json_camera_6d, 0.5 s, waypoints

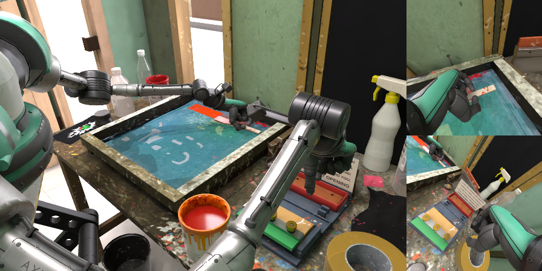R 214 88 611, 6 86 51, 56 -45 69, 18, tips 15 23 124, 15 70 126, 6 43 74, -10 40 66, -22 39 59. L 154 -24 1121, 42 89 16, -70 43 -57, 4, tips 18 -33 107, 18 -60 109, 7 -45 62, -10 -43 56, -22 -42 51. Base. Camera 597, -7 -86 -51
{"right": {"position": [0.214, 0.088, 0.611], "rotation": [-0.825, -0.247, 0.508, 0.562, -0.455, 0.691], "gripper": 0.018, "thumb": [0.015, 0.023, 0.124], "index": [0.015, 0.070, 0.126], "middle": [0.006, 0.043, 0.074], "ring": [-0.010, 0.040, 0.066], "little": [-0.022, 0.039, 0.059]}, "left": {"position": [0.154, -0.024, 1.121], "rotation": [0.582, -0.129, -0.803, -0.696, 0.433, -0.573], "gripper": 0.004, "thumb": [0.018, -0.033, 0.107], "index": [0.018, -0.060, 0.109], "middle": [0.007, -0.045, 0.062], "ring": [-0.010, -0.043, 0.056], "little": [-0.022, -0.042, 0.051]}, "base": [0.000, 0.000, 0.000]}

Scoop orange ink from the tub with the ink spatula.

{"right": {"position": [0.214, 0.088, 0.611], "rotation": [-0.825, -0.247, 0.508, 0.562, -0.455, 0.691], "gripper": 0.018, "thumb": [0.015, 0.023, 0.124], "index": [0.015, 0.070, 0.126], "middle": [0.006, 0.043, 0.074], "ring": [-0.010, 0.040, 0.066], "little": [-0.021, 0.039, 0.059]}, "left": {"position": [0.154, -0.021, 1.123], "rotation": [0.581, -0.129, -0.803, -0.696, 0.433, -0.573], "gripper": 0.000, "thumb": [0.019, -0.047, 0.100], "index": [0.020, -0.048, 0.101], "middle": [0.007, -0.044, 0.063], "ring": [-0.010, -0.043, 0.056], "little": [-0.022, -0.042, 0.051]}, "base": [0.000, 0.000, 0.000]}
